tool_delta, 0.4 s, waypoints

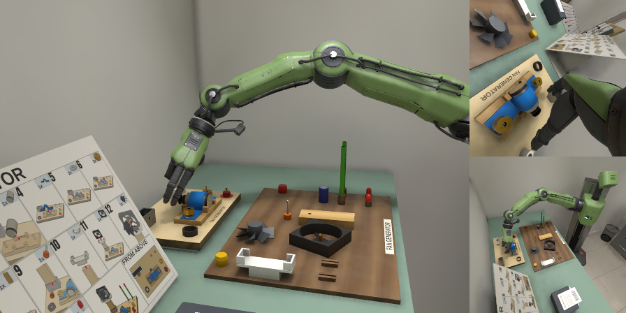R -142 343 981, -40 89 23, -25 13 -96, 96, tips 15 -13 123, 24 105 124, 6 106 125, -10 40 66. Base. Camera 428, -1 27 96, 100 3 0

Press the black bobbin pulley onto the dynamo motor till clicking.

R495499490500500500500t500500500i500500500m500500500r500500500 B500500500
